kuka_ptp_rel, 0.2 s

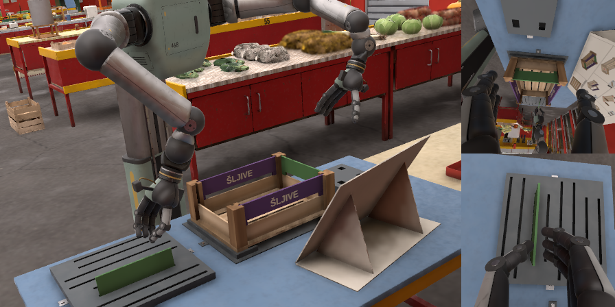R joints 92 54 -136 95 -73 -16 -34, 396 -521 108, -18 -46 -87, -97 23 8, 14, tips 0 -16 145, 23 14 147, 0 15 146, -23 15 146. L joints 95 34 -112 69 -63 40 -70, 601 176 252, -19 -48 -86, 94 -35 -1, 126, tips 0 76 145, 23 -74 147, 0 -74 147, -23 -74 147. Torso joints 914. Base. Camera 1294 -1302 722, -58 74 -34, 81 58 -10

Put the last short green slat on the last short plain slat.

R: PTP_REL {A1 -4.29, A2 3.23, A3 4.04, A4 -6.38, A5 0.30, A6 0.67, A7 -3.45}
L: PTP_REL {A1 -0.38, A2 -0.11, A3 -0.06, A4 -0.20, A5 0.30, A6 -0.14, A7 -0.06}
SET_torso({t1 3.8})
